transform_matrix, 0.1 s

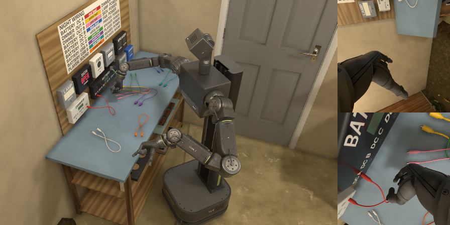R 432 -552 860, 78 51 -37, -22 -33 -92, 8, tips 14 24 90, 15 53 91, 5 36 62, -9 34 55, -18 33 50. L 520 238 1011, 71 41 -57, -50 87 0, 61, tips 13 11 103, 13 -89 104, 5 -37 62, -9 -33 56, -18 -33 51. Base. Camera 862 1162 2120, -36 -68 -64, -90 44 3
right matrix: 0.588 -0.225 0.777 0.432 -0.796 -0.327 0.508 -0.552 0.140 -0.918 -0.372 0.860; gripper: 0.008; thumb: 0.014 0.024 0.090; index: 0.015 0.053 0.091; middle: 0.005 0.036 0.062; ring: -0.009 0.034 0.055; little: -0.018 0.033 0.050
left matrix: -0.498 -0.500 0.709 0.520 -0.285 0.866 0.410 0.238 -0.819 0.002 -0.574 1.011; gripper: 0.061; thumb: 0.013 0.011 0.103; index: 0.013 -0.089 0.104; middle: 0.005 -0.037 0.062; ring: -0.009 -0.033 0.056; little: -0.018 -0.033 0.051
base: 0.000 0.000 0.000

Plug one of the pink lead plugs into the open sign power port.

right matrix: 0.743 -0.191 0.642 0.425 -0.598 -0.621 0.507 -0.568 0.301 -0.760 -0.575 0.881; gripper: 0.010; index: 0.014 0.055 0.091; middle: 0.005 0.037 0.062; ring: -0.009 0.035 0.055; little: -0.017 0.033 0.049
left matrix: -0.499 -0.500 0.708 0.520 -0.287 0.866 0.409 0.238 -0.818 0.002 -0.576 1.011; thumb: 0.013 0.010 0.103; middle: 0.005 -0.036 0.063
